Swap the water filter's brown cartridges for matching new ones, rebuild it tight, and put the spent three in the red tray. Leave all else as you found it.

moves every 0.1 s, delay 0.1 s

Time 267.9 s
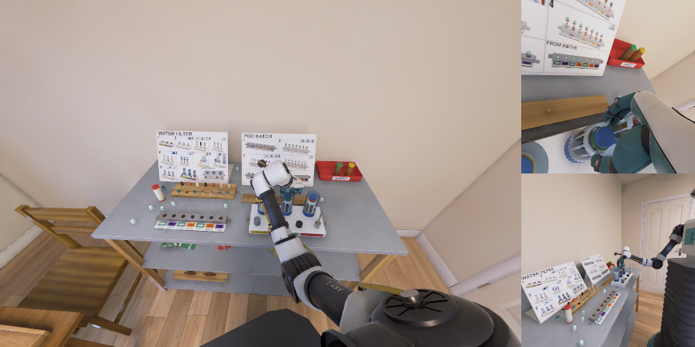C540 R532644385499600500586501551049t515515624i524578625m507579626r490541557l478541551e526623298 E478540

R500498498500554499500
R500498498500537499500t502536490m499480494r500502499
hold
R500498497500504500500
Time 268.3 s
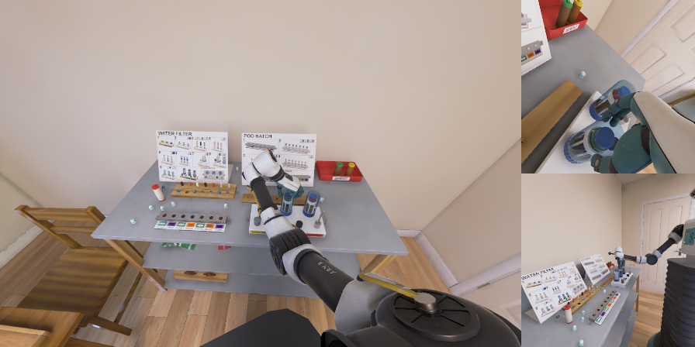C540 R533644384500600500600500500049t515514624i524578625m507579626r490543556l478542551e521613307 E478540

hold
hold
R499498498
hold
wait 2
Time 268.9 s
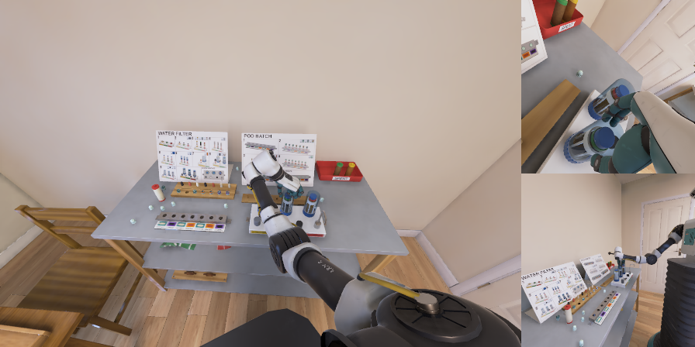C540 R532644384500600500600500499050t515514624i524578625m506579626r490543556l478542551e521613307 E478540

Rt500524495i498488498m499487496
R499498498500499500500t500506500i500497500m500497500
R499498498500498500500t500498500i500501500m500501500
R499498498500494500500t500497500i500503500m500503500
R498498499500477500500t500493500i500506500m500506500r500500501l500500501
R499498499500457501500t499494500i499507500m500507500r500498504l500499503
R500499499501445500500t499498500i499504500m500502500r500497505l501497504
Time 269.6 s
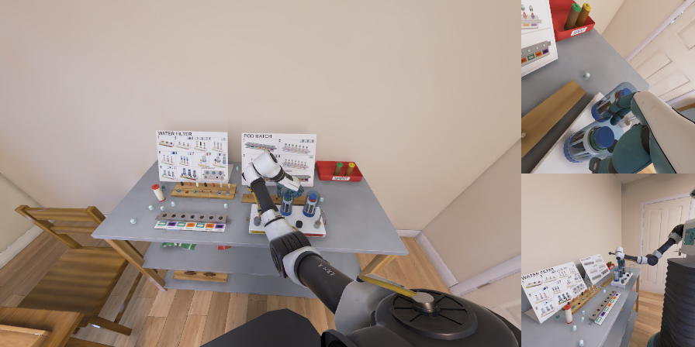C540 R532644385500600499596501528063t516507625i524584626m507585626r490542557l478541552e523618302 E478540

R501498499501443500500i499500500r500498506l501498505
R500498499501442500500t500502500l500499503
R500498499500442500500t500502500l500500502
R499499499500443500500r500500502l500500502
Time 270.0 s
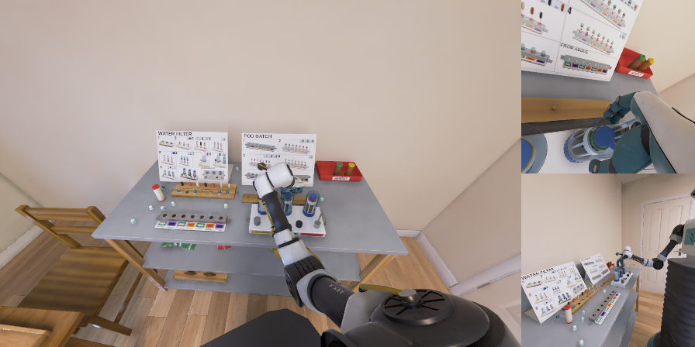C540 R532644385500600500549500587061t515508624i523585626m507585626r490540563l478539556e535628292 E478540

R499498499500443500500r500500502
R499498499500443501500r500500502l501500502
R499498499500442501500r500500502
R499498499500443501500l500500501
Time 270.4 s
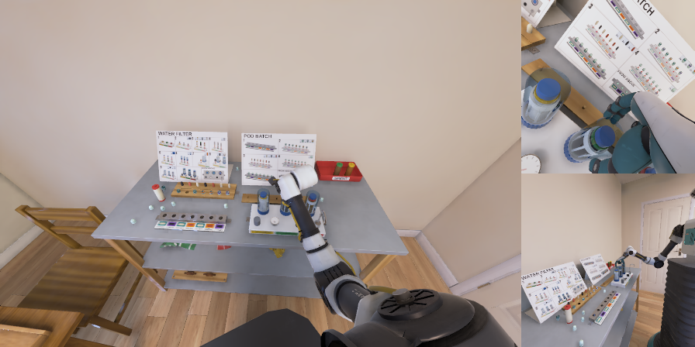C540 R532644385501600500473501596061t515509624i523585626m507585626r490540565l479539559e557627291 E478540

R500498499500443501500l500500501
R500498499500444501500
R500498499499443501500
R499498500499443501500
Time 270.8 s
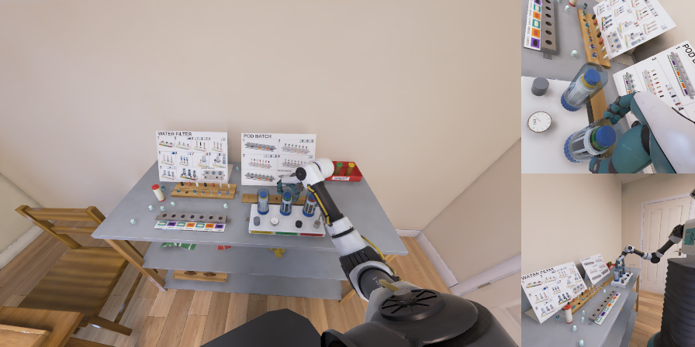C540 R532644385501600500413501549061t515509624i523585626m507584626r490540566l479539560e568617300 E478540

R499497500499443501500
R499497499500444501500
R499497499500447501500
R499497498500464500500
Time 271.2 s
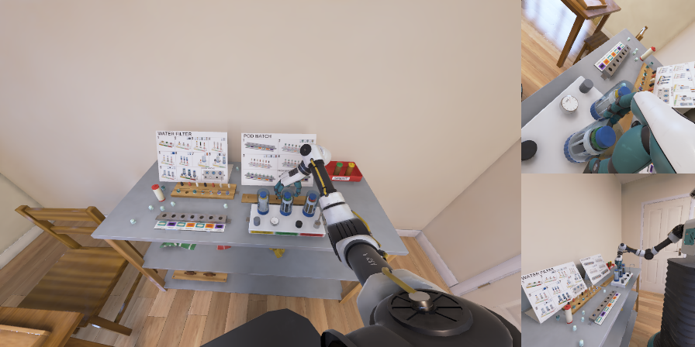C540 R532644385500600500403500476061t515509624i523585626m507584626r490540566l479539560e556606316 E478540

R499497498500483500500
hold
hold
hold
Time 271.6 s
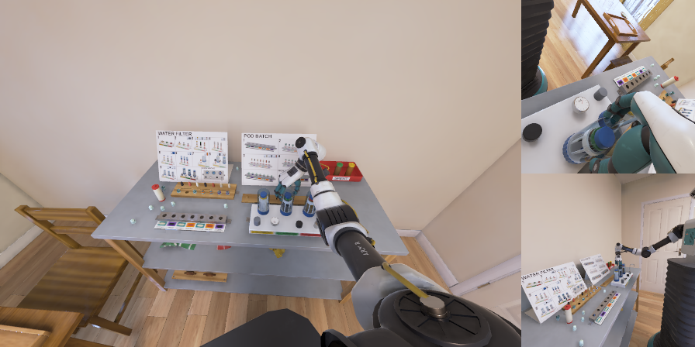C540 R532643385500600500408500462061t515509624i523585626m507584626r490540566l479539560e553602319 E478540

hold
Rt500505500i500496500m500495500
R499498498500501500500
R499498498t500505500i500495500m500494500
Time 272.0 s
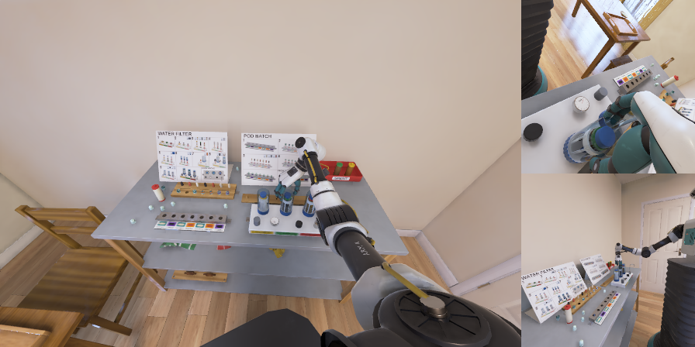C540 R532644385500600500407500462055t515512624i523582626m507581626r490540566l479539560e553603319 E478540

R500498498500505500500t500499500i500495500m500494500
R500498499500522499500i500495500m500499499
R500499499500540499500t501507500i500498500m500496499
R501499498500552500500t501521497i499491499m499490497r500500498l500501498
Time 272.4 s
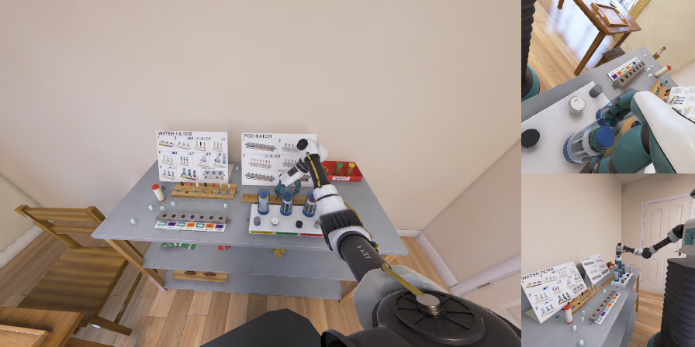C540 R532644385501600500401501489053t515511625i524579626m507579626r490540566l479539560e560608313 E478540

R501498498501556500500t502533493i498484497m499483495r500500497l501500497
R500499498501558500500t503535491i498482496m499481494r500500497l501500497
R499498498501558500500t504536491i498479496m500479494r500500497l501501497
R499498498500557500500r500500497l501500498
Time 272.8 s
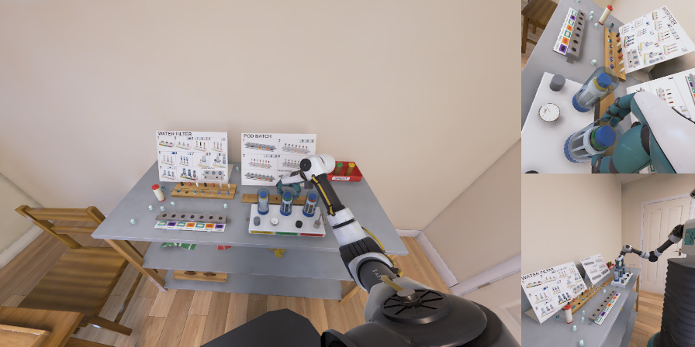C540 R532644385500600500420501560049t514515624i524578625m506579625r490540563l479539556e568619298 E478540

R499498499500557500500i498480496r500500497l500500498
R499498499500557500500t505536490r500500497l500500498
R499498498501558499500
R499498498501558499500r500501497l500501498
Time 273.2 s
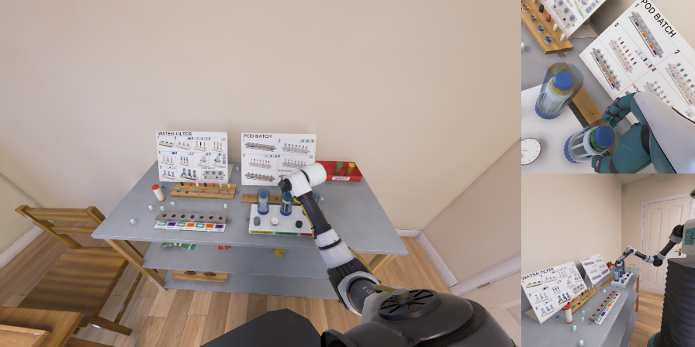C540 R532644385499600499484500599049t514514624i525578626m507578625r490540559l479540553e554628290 E478540

R499498498500557499500
R499498498500549499500
R498498498500538499500t505536490r499501499l500501499
R499498498500531499500
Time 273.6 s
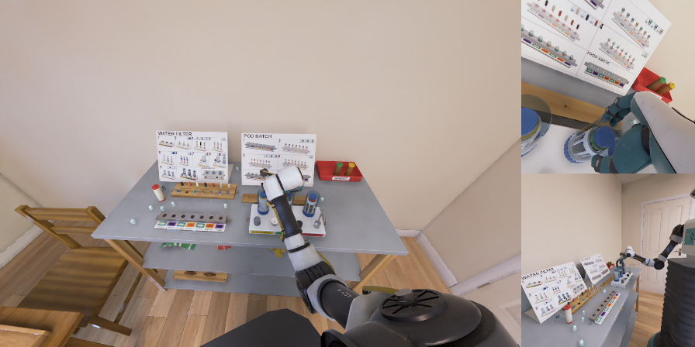C540 R532644385500600500548500588049t514514624i525578626m507578625r490541557l479541552e536628291 E478540

R499498498500530499500
R499498498500530499500t507536490r500502499
R499498498500529500500
R499498498500529500500
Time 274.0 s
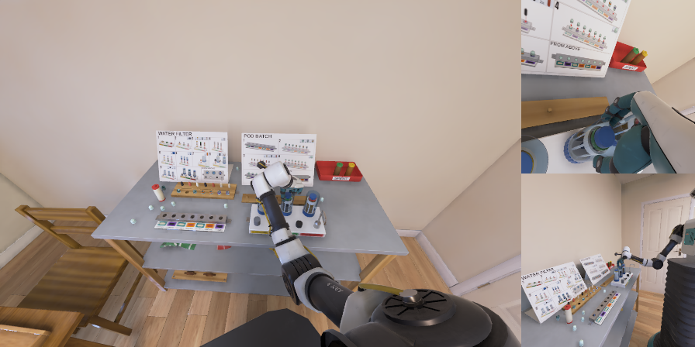C540 R532644385500600500578500562049t511515624i525577626m507579626r490543556l478541551e528624295 E478540

R499498498500529500500
R499498498500524499500t511536490
R499498497499517499500
R500498498500497500500t520536490i495482496m497478493
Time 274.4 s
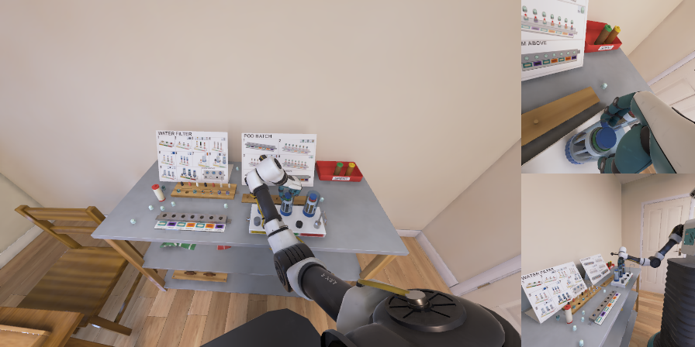C541 R532644385501600501593499536047t504516623i527576625m509579626r490543556l478541551e524620300 E478540

Rt523536490m496477493
hold
Rt521537489m498478493
R499498498
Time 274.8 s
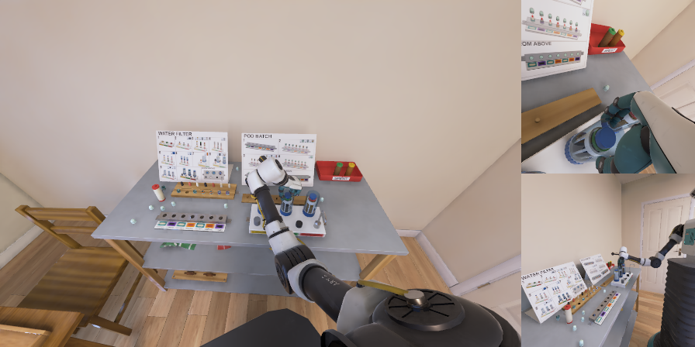C540 R532644385500600501590500544048t508515624i526576625m507578626r490543556l478541551e525622299 E478540

Rt516527495i497487497m499485496
R499498498500502500500t505508500i499496500m499495500
Rt500499500i500501500m500501500
R499497498500501500500t500497500i500503500m500503500
R499494498t501494500i499505500m500505500
R500482498500501500500t505486499i499514499m499514499r500500503l500499504
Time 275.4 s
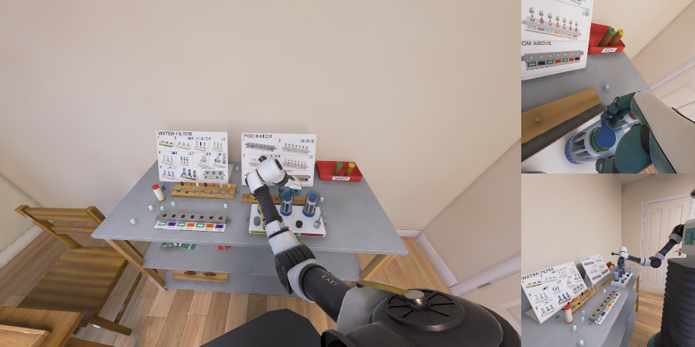C540 R532644385500600501590500544054t507512624i527579626m507582626r490543556l478541551e525621299 E478540

R501468499500502500500t506490500i497514499m499510499r500499504l500499503
R507459499t505496500i498507499m500504499r500498507l501498506
R516461498500500500500t503501501i499500500r500499504
R530473497500498500500m500498500r500500503l501499504
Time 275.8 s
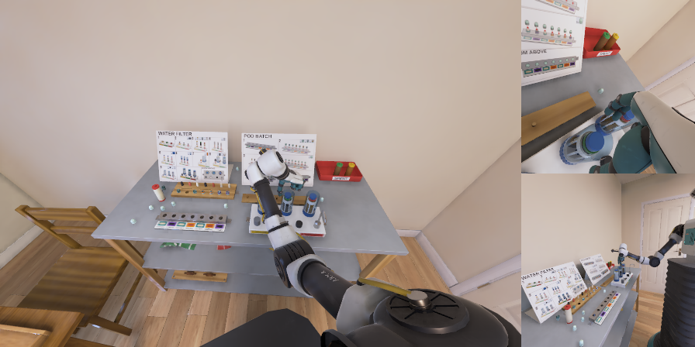C540 R534632385500600501590500543075t513502624i524592625m506591625r490541562l479539556e526618303 E478540

R542485496t501501500r500500502l500500502
R549496495500498500500t501501500i500499500
R548502494500498500500l500500501
R537515495499497500500r500499501
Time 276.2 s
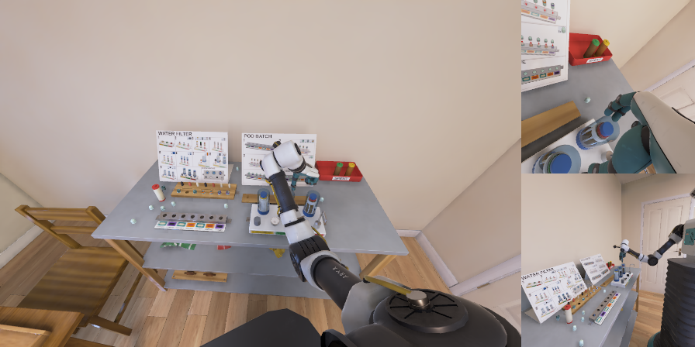C540 R550628384499600501589500545072t514503624i524590625m506590625r490541564l479539559e542620304 E478540

R525525496
R511530498r500499501
R503528499
R499523499r500500501
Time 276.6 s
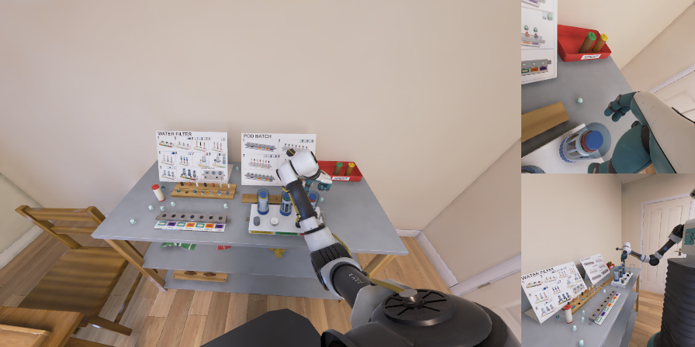C540 R559638383499600499588501547072t515504624i524590625m506590625r490540565l479539560e549623299 E478540

R499516498
R500507498
hold
R500498499
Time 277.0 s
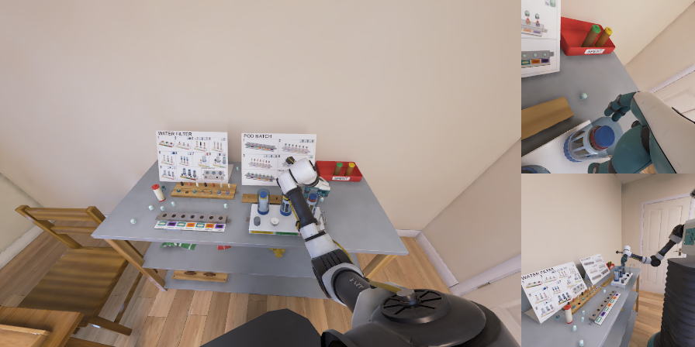C540 R560644383499600500588501547072t515504624i524590625m506590625r490540566l479539560e550624297 E478540

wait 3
R499498499
hold
R500498499
hold
hold
R499498499
Rt500501500i500497500m500499500
Rt500505500i500493500m500495500
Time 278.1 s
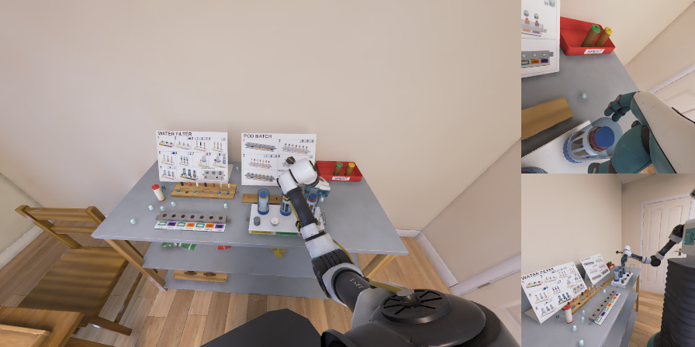C540 R560644383499600500588501547071t515504624i524589625m506590625r490540566l479539560e550624297 E478540

hold
Rt500505500i500494500m500495500
Rt500505500i500494500m500495500
R499498499500499500500t500505500i500494500m500495500
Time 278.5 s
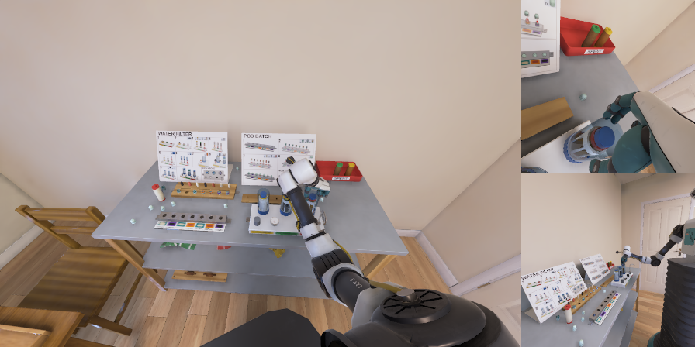C540 R560644383499600500588501547058t515510624i524581625m506583625r490540566l479539560e550624297 E478540

Rt500505500i500495500m500495500
Rt500504500i499500500m500495500
R499498499501499500500t500499500m500495500
R499498499501487500500t501508499i499496500m500497499r500500499
R500498499500467500500t502522497i499488499m500491498r500500497l500500498
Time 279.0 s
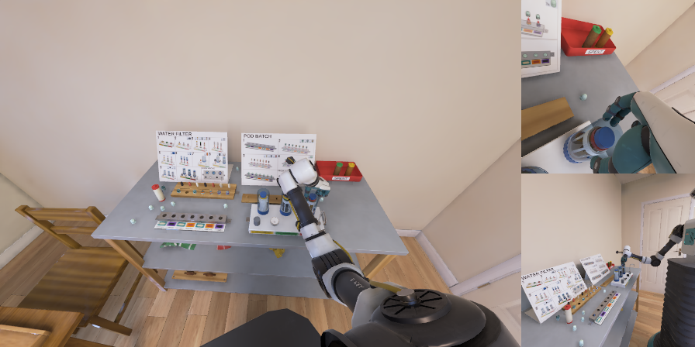C540 R560644383499600500587500549053t515512624i523580625m506579626r490540566l479539560e551625296 E478540

R500498499500451500500t502535492i499482497m500485496l501500497
R500497499500446500500t499535491i499482497m500484495r500500497
R500497499501444500500t495537490i499480496m500483495r500500497l501501497
R499497499501444500500t494536490r500500497
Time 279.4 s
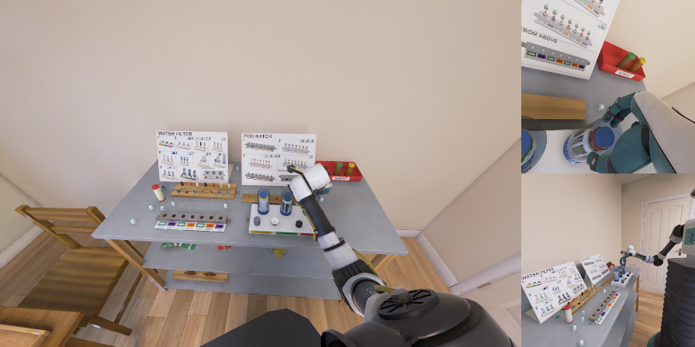C540 R560644384500600499542501591049t521515624i523578625m505578625r490540563l479539557e572624288 E478540

R499497499500444500500t494536490i499481496r500500497l500500498
R500497499500445501500r500500497l500500498
R501496499500447501500
R502496499501451501500r500501497l500501498
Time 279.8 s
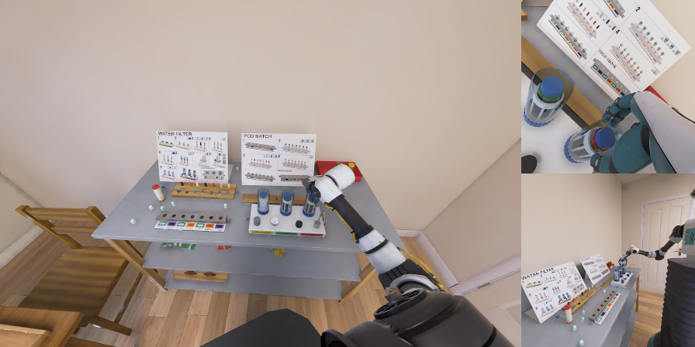C540 R559643383500600499468501595049t515515625i524577625m506579625r490540559l479540554e594609287 E478540

R502496500501454500500
R501496500500454500500
R501496500500454500500t500536490r499501499l500501499
R502496501500451501500
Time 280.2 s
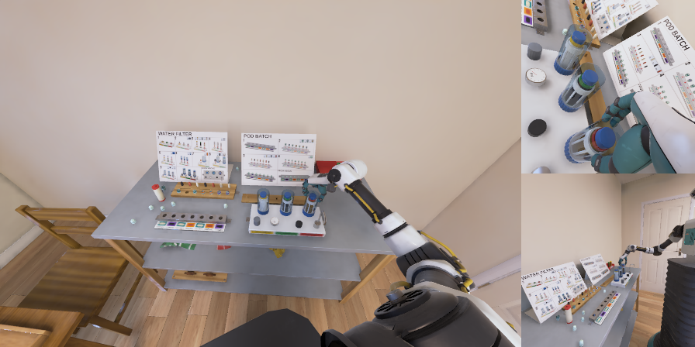C540 R559643383501600499418501558049t514515624i524577625m506579625r490541557l479541552e593604295 E478540

R502496501500448500500
R501496501500446500500m500480494r500502499l500501499
R501496501500447500500
R500495500500461500500
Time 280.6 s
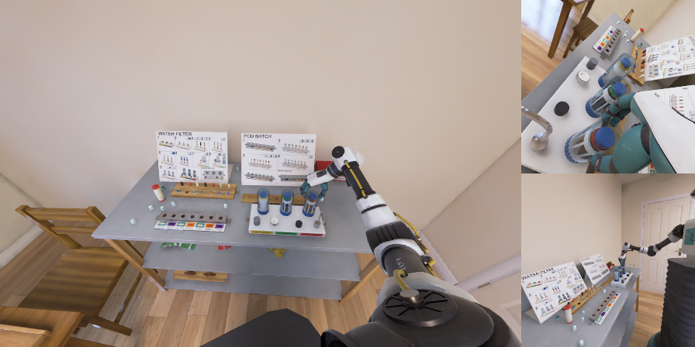C540 R560643383500600500400500492049t514515624i525578625m506579625r490543556l478542551e575601313 E478540

R499495500500480500500
hold
hold
Rt501532492i498483497m499482495
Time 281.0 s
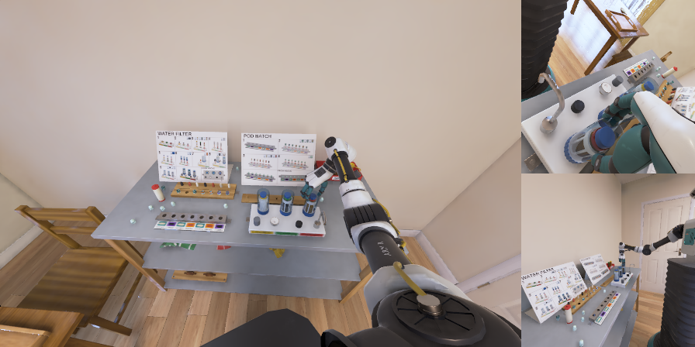C540 R559643383500600500406500467049t514515624i525578625m507579625r490543556l478542551e570598317 E478540

R499497500t500515498i499492499m500492498
R499497500500501500500t500499500i500501500m500501500
R499498500500505500500t500497500i500503500m500502500
R500499500500522500500t500496500i500504500m500504500
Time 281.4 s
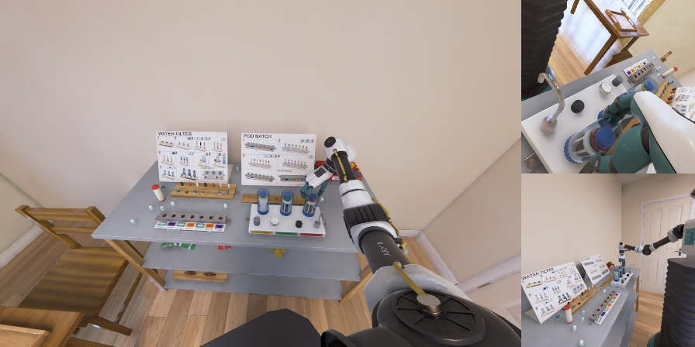C540 R559643383500600500405500469053t515513625i525580625m507581625r490543556l478542551e570598316 E478540

R501499499500540499500t500493500i499507500m500506500r500499502l500499501
R501498497500552499500t500495500i498506500m500503500r500498506l501497503
R500497496500553500500t500498500i499503500m499500500r500498504l501498506
R498497497500551501500t500501500i499499500r500497504l501499504
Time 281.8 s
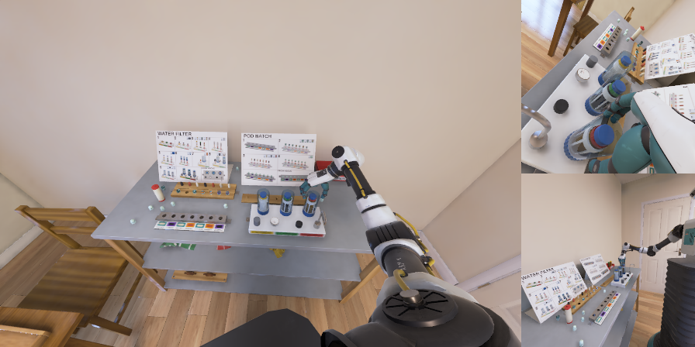C540 R560643383502600500404502528064t515507625i524587625m507585625r490541560l478540554e587604301 E478540

R498498498500550501500t500502500i500498500r500498504l500500502
R498498499501548501500i500498500l500500502
R498499500501547500500
R498499500501547500500r500500502
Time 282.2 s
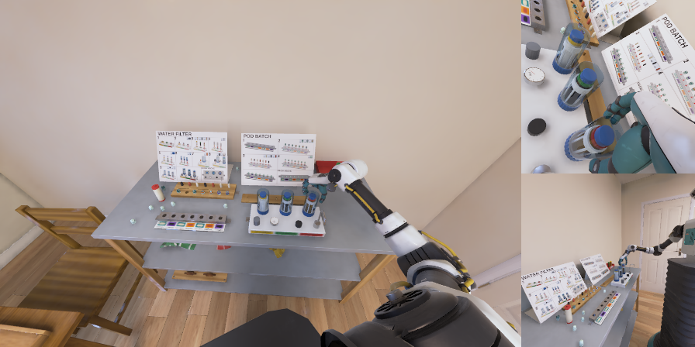C540 R559643383500600500441501581061t515509625i524585625m506584625r490539564l478540557e597605289 E478540

R498499500500551500500l500500502
R499499499500555500500r500501501
R499499500500556500500r500501501
R499499500500556499500
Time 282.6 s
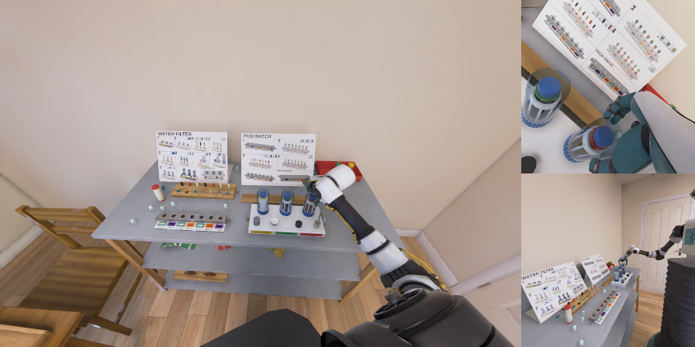C540 R559643383499600500508500600061t515509625i524584625m506584625r490540566l478540559e582619286 E478540

R499499500499557499500l501499501
R498499499499557499500
R498500499499556500500
R498500498499557500500
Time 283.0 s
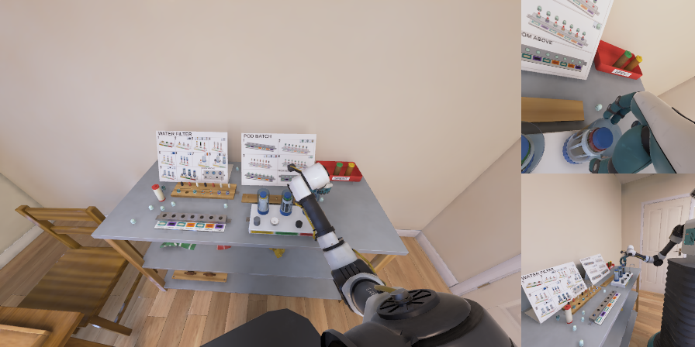C540 R560643383499600501575500566061t515509625i524584625m506584625r490540566l479539560e556626293 E478540

R499499499499556499500
R498498499498553499500
R498498498498535499500
R498498498499515500500
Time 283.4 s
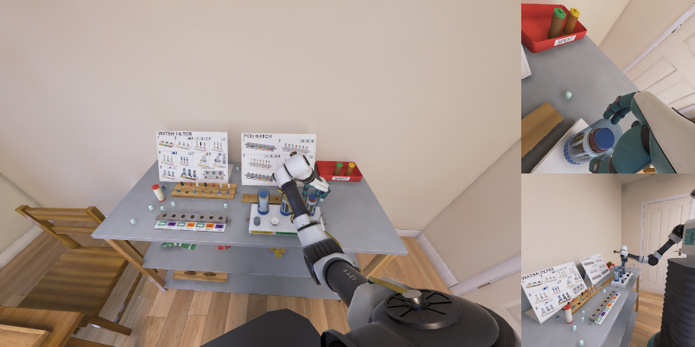C540 R560643383500600500600500505061t515509625i524584625m506584625r490540566l479539560e543619305 E478540

hold
hold
hold
hold
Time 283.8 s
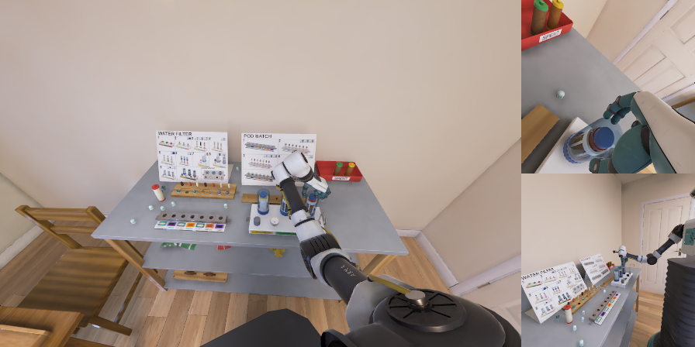C540 R560643383500600500600500502061t515509625i524584625m506584625r490540566l479539560e542618306 E478540

Rt500504500i500495500m500495500
hold
R499498498500499500500t500504500i500495500m500495500
R500498498500495500500t500504500i500495500m500495500
R500498499500478500500t500505500i500497500m500497499l500500499
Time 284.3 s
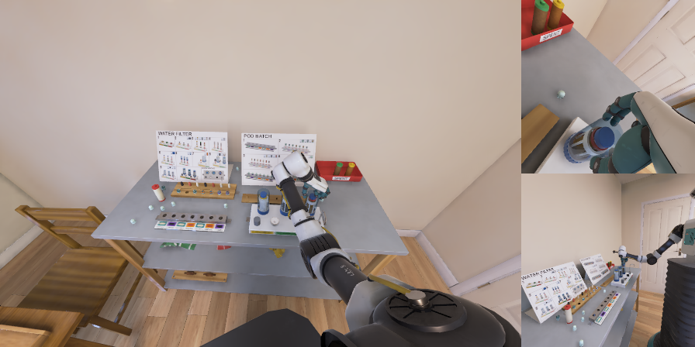C540 R560643383500600500600500503053t515512625i524580625m506580626r490540566l479539560e543619305 E478540

R500498499500459500500t501519497i499491499m500491497r500500498l500500498
R499498498501446500500t502533493i498485498m500486496r500500497l501500497
R500497498501444500500t502536491i498483497m500484496r500500497
R500497499500443500500t502537490i498481496m500481495r500500497l501500497
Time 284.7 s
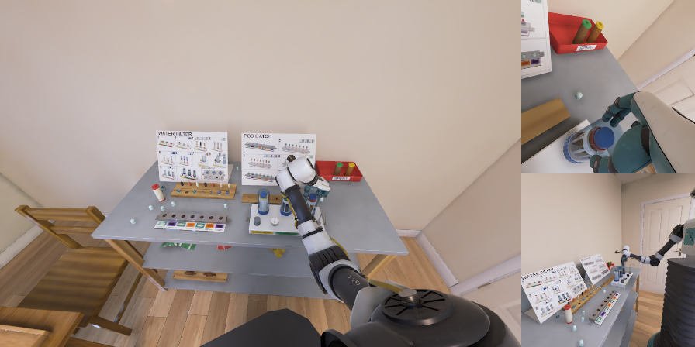C540 R560643383500600500583500556050t516514624i524579626m506579625r490540564l479539558e555625294 E478540

R500497499500444500500i499480496r500500497
R500497499500444500500r500500497l500500498
R500496499500444501500t501537490r500500497l500500498
R500496499500444501500
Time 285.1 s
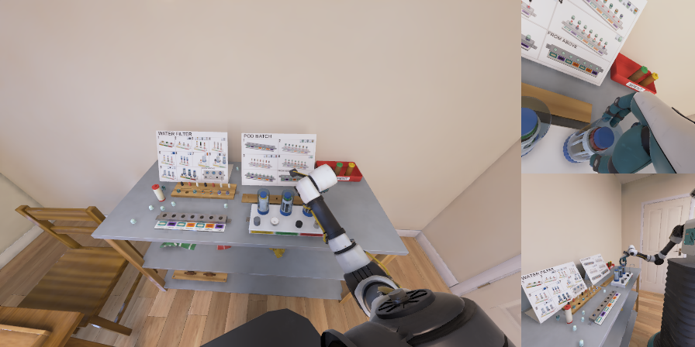C540 R560643383501600499521501598049t516514625i525578625m506578625r490540560l479539555e580620287 E478540

R500496498500445501500i497481496r500501497l500501498
R500496498500448501500
R500496499500451501500
R500496499500453501500r499501499l500501499
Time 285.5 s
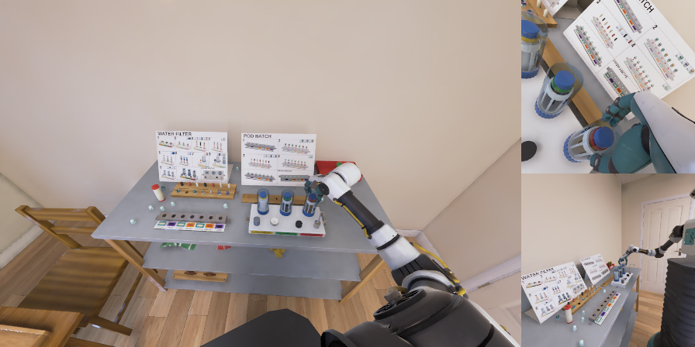C540 R559643383501600499450501587049t516515625i524578625m506579625r491541557l479540553e596606288 E478540

R500496499500453501500
R501496499500453501500
R501496499500450501500r500501499l500501499
R501496499500447500500
